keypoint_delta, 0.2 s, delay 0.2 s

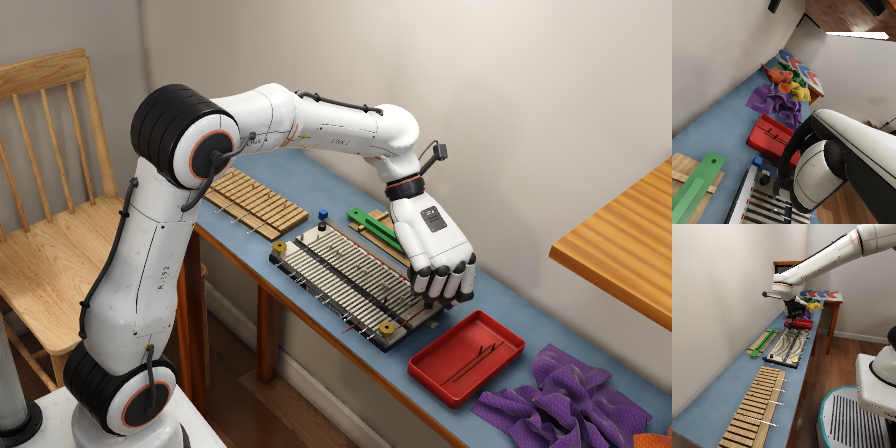R 241 873 905, 4 100 -7, 60 -8 -79, 0, tips 25 57 154, 27 75 156, 9 63 89, -15 60 80, -31 60 72. Base. Camera 936, 5 62 78, 100 -8 0

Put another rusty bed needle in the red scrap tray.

R570511461505500501505499501t501505497i501495497m500500500r500500500l501499501 B500500500
